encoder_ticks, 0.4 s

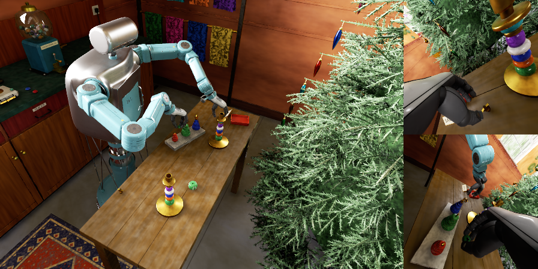R joints 86 34 -89 127 50 -70 58, 404 -27 157, -1 0 -100, 76 65 -1, 12, tips 15 32 124, 24 59 125, 6 59 125. L joints 100 39 -117 92 50 -53 82, 594 225 88, 0 0 -100, -99 -13 0, 33, tips 15 -23 125, 24 -71 125, 6 -70 125. Torso joints 321. Base. Camera 704 -1074 1010, -12 76 -64, 98 21 6
3029,2433,1031,3496,2611,1253,2710,12,15,32,124,24,59,125,6,59,125,3181,2490,719,3098,2621,1450,2982,33,15,-23,125,24,-71,125,6,-70,125,321,0,0,2048

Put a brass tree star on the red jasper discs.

3047,2261,1042,3348,2626,1233,2722,0,17,40,122,23,55,124,6,58,124,3142,2458,727,3047,2597,1415,3056,33,16,-23,125,24,-71,125,6,-70,124,321,0,0,2048
